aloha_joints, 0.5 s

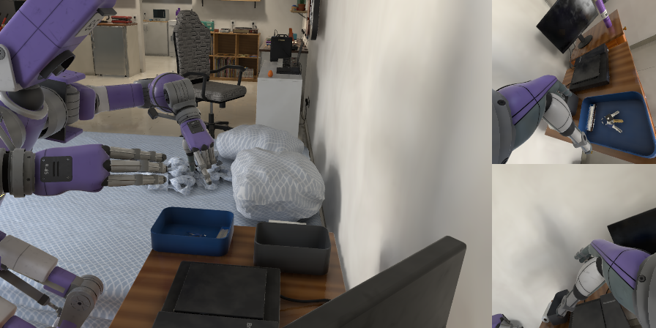R joints 53 38 39 139 -101 78 -118, 462 -251 350, 42 83 -37, 90 -33 29, 96, tips 15 -12 123, 21 106 124, 4 106 125, -13 107 122. L joints 120 65 -71 127 82 -60 4, 496 132 181, 15 1 -99, -54 84 -7, 72, tips 15 12 123, 16 -106 124, 6 -44 74, -10 -40 66. Torso joints 211. Camera 689 -830 590, -7 93 -36, 100 9 3
[2.091, 1.126, -1.246, 2.215, 1.438, -1.049, 0.074, 0.75, 0.015, 0.012, 0.123, 0.016, -0.106, 0.124, 0.006, -0.044, 0.074, -0.010, -0.040, 0.066, 0.925, 0.670, 0.684, 2.418, -1.766, 1.364, -2.065, 1.00, 0.015, -0.012, 0.123, 0.021, 0.106, 0.124, 0.004, 0.106, 0.125, -0.013, 0.107, 0.122, 0.211]

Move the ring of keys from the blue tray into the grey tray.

[2.032, 1.145, -1.316, 2.240, 1.525, -0.888, -0.441, 0.75, 0.015, 0.012, 0.123, 0.016, -0.106, 0.124, 0.006, -0.044, 0.074, -0.010, -0.040, 0.066, 0.926, 0.671, 0.684, 2.418, -1.766, 1.364, -2.064, 1.00, 0.015, -0.012, 0.123, 0.021, 0.106, 0.124, 0.004, 0.106, 0.125, -0.013, 0.107, 0.122, 0.211]
